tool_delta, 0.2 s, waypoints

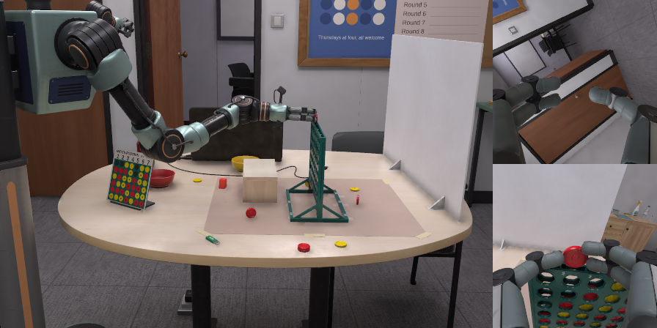R 220 294 1555, 100 8 -5, -3 -22 -98, 22, tips 0 -21 130, 12 15 130, -12 21 131. L -491 83 2086, 16 42 89, -53 80 -28, 32, tips 0 25 130, 12 -24 131, -12 -24 131. Base. Camera 570, 0 28 96, 100 0 0

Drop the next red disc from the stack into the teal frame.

R496500500500500500485t500505497i500499499m500492496 L500500500500500500500t500501499i500501500m500500500 B500500500
